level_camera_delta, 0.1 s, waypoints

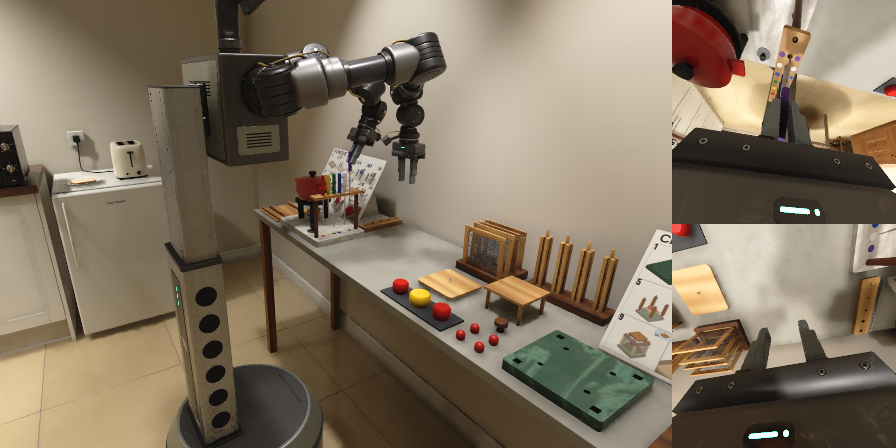R 238 315 1346, 1 100 0, -57 1 82, 40. L 57 285 1515, -41 87 -28, 55 -1 -83, 12. Base. Camera 587, 0 33 94, 100 0 0

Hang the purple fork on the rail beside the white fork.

R500500501501501500500 L500553500501502500488 B500500500
